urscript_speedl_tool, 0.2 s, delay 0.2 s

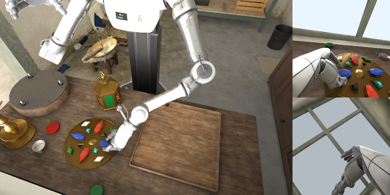R -303 216 507, 43 13 -89, -85 -28 -45, 104, tips 9 -10 133, 25 112 135, 7 113 135, -11 113 131. L -207 785 363, -68 72 12, 15 -2 99, 18, tips 15 -27 134, 16 -73 135, 7 -49 68, -11 -47 60. Base. Camera 806, -2 77 63, 100 2 0

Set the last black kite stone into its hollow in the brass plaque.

speedl(in_tool([0.000, 0.000, 0.000, 0.00, 0.00, 0.00]), a=5) # right
rq_move(0) # right
set_thumb([0.000, 0.000, 0.000]) # right
set_index([0.000, 0.000, 0.000]) # right
set_middle([0.000, 0.000, 0.000]) # right
set_ring([0.000, 0.000, 0.000]) # right
speedl(in_tool([0.015, 0.001, -0.012, 0.00, 0.00, 0.00]), a=5) # left
rq_move(203) # left
set_thumb([0.000, 0.000, 0.000]) # left
set_index([0.000, -0.006, 0.000]) # left
set_middle([0.000, 0.006, 0.031]) # left
set_ring([0.000, 0.006, 0.023]) # left
set_base([0.000, 0.000, 0.00])
